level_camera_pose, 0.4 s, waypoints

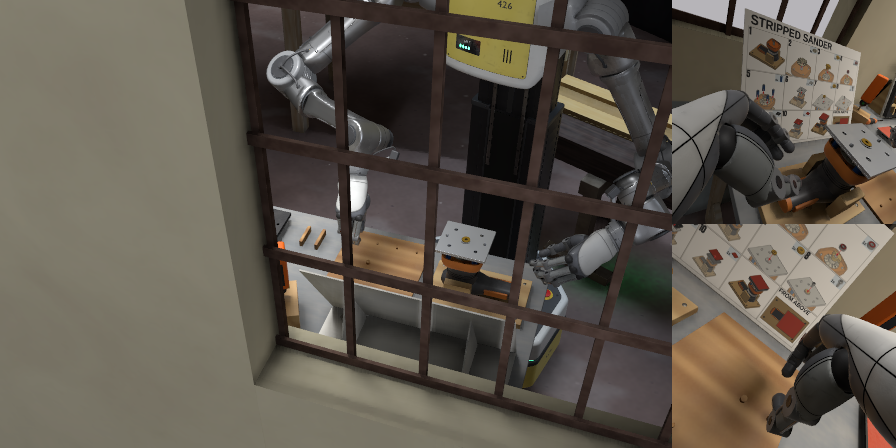R 2 1272 1362, 4 100 -2, -24 -1 -97, 11, tips 17 32 122, 18 70 124, 7 47 80, -11 43 72. L 386 1211 1206, -71 57 42, 51 0 86, 27, tips 15 -29 134, 24 -72 136, 6 -72 135, -11 -73 131. Base. Camera 1358, -3 67 74, 100 4 0
R500818590504600498476499403011t500500500i500500500m500500500r500500500 L597803551429557542551500586027t500500500i500500500m500500500r500500500 B500500500

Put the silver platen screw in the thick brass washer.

R493828594500600500481500402011 Li500499500
